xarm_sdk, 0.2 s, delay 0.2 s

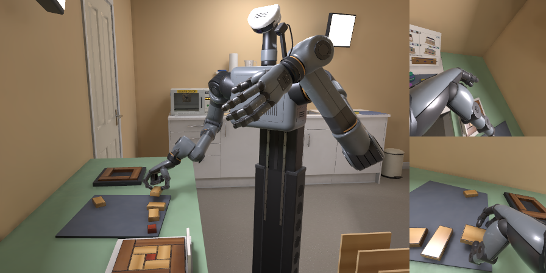R 373 -333 52, 33 19 -92, 40 -91 -4, 19, tips 17 21 108, 26 70 109, 6 44 65, -13 41 58. L 585 180 469, 25 -87 -43, -84 -42 35, 96, tips 17 13 122, 29 -106 123, 6 -107 125, -18 -107 121. Base. Camera 1163 553 524, -77 -61 -20, -62 78 0
right.set_servo_cartesian([373.4, -333.3, 51.6, -177.3, -22.2, 22.7])
right.set_gripper_position(171)
right.move_thumb(16.8, 21.1, 108.3)
right.move_index(26.0, 69.8, 109.4)
right.move_middle(5.6, 44.0, 65.5)
right.move_ring(-13.4, 41.2, 57.9)
left.set_servo_cartesian([584.9, 179.8, 468.8, 141.5, -56.3, -30.2])
left.set_gripper_position(850)
left.move_thumb(16.8, 12.6, 122.0)
left.move_index(29.1, -106.0, 123.5)
left.move_middle(5.6, -106.9, 124.6)
left.move_ring(-18.0, -107.0, 121.0)
base.move(0.0, 0.0, 0.0)

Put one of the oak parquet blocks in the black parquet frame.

right.set_servo_cartesian([355.8, -382.8, 68.5, -177.0, -28.4, 23.1])
right.set_gripper_position(37)
right.move_thumb(18.0, 30.3, 105.8)
right.move_index(25.2, 60.3, 105.6)
right.move_middle(5.6, 45.1, 62.8)
right.move_ring(-13.4, 42.6, 56.4)
left.set_servo_cartesian([584.7, 179.6, 468.9, 141.5, -56.3, -30.2])
base.move(-0.3, 0.0, 0.0)
